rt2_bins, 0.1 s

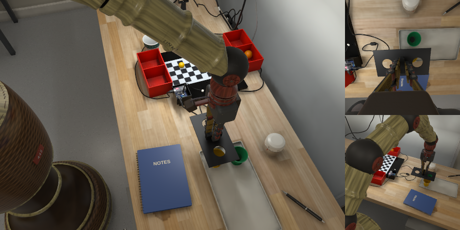R 746 80 146, 1 -1 -100, 36 -93 1, 13. Base. Camera 665 -321 836, -6 55 -83, 100 9 -1

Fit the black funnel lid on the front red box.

0 118 144 128 129 129 130 255 128 128 128
